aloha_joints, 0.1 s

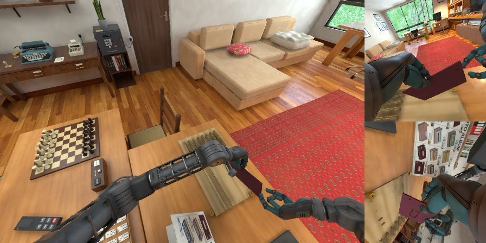R joints 66 67 -92 90 -29 60 -2, 498 -239 194, 55 69 -48, -82 56 -13, 22, tips 15 28 124, 23 65 125, 6 66 125, -10 40 66. L joints 41 8 -49 86 36 -56 24, 574 -124 218, -1 -37 -93, -84 51 -19, 0, tips 15 -39 125, 24 -52 126, 6 -54 125, -11 -43 55. Torso joints 455. Base. Camera 233 28 817, 62 24 -75, 36 -93 0
[0.707, 0.132, -0.860, 1.502, 0.621, -0.975, 0.417, 0.00, 0.015, -0.039, 0.125, 0.024, -0.052, 0.126, 0.006, -0.054, 0.125, -0.011, -0.043, 0.055, 1.151, 1.170, -1.612, 1.578, -0.509, 1.054, -0.028, 0.23, 0.015, 0.028, 0.124, 0.023, 0.065, 0.125, 0.006, 0.066, 0.125, -0.010, 0.040, 0.066, 0.455, 0.000, 0.000, 0.000]

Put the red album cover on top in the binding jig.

[0.707, 0.132, -0.860, 1.503, 0.623, -0.975, 0.417, 0.00, 0.017, -0.057, 0.118, 0.021, -0.042, 0.122, 0.005, -0.046, 0.122, -0.011, -0.043, 0.055, 1.144, 1.135, -1.610, 1.551, -0.510, 1.044, -0.029, 0.13, 0.015, 0.034, 0.124, 0.023, 0.061, 0.125, 0.006, 0.062, 0.125, -0.010, 0.041, 0.066, 0.455, 0.000, 0.000, 0.000]
